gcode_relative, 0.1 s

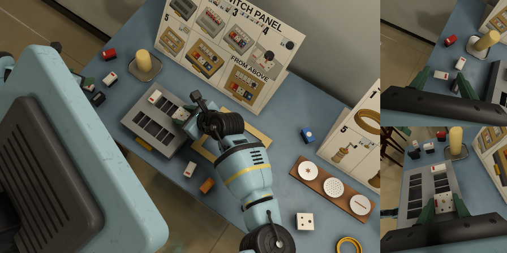R 557 10 61, 2 70 -71, 100 -4 0, 44. L 473 328 93, 54 10 -84, 19 -98 1, 65. Base. Camera 247 -248 1082, 27 20 -94, 58 -82 -1

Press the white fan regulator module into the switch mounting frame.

T1 G91 G1 X0.0 Y0.0 Z0.0 A0.0 B0.0 C0.0 S33.9
